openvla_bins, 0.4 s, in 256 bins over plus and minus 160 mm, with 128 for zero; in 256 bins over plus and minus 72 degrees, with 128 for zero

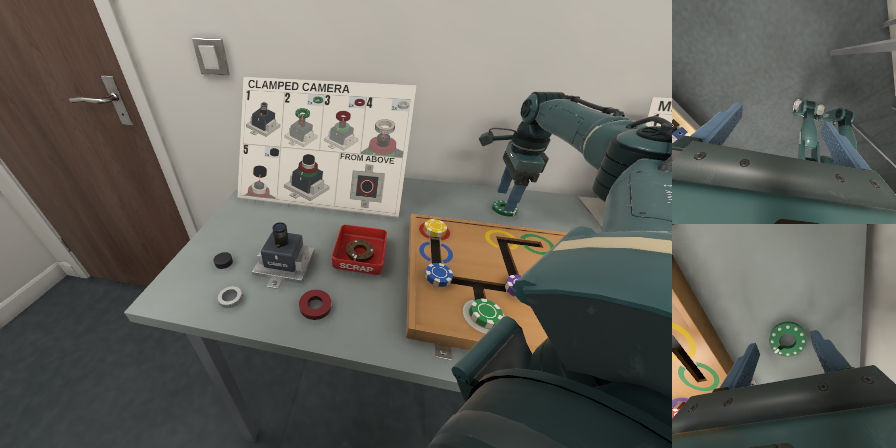R 415 -66 718, 0 79 61, 23 -60 77, 72. L -495 198 86, 0 79 62, 79 -38 48, 110. Base. Head -37 38. Camera 1281, 0 -79 -62

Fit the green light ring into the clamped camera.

133 138 139 128 129 127 168 128 128 128 128 128 128 255 128 128 128 128 128
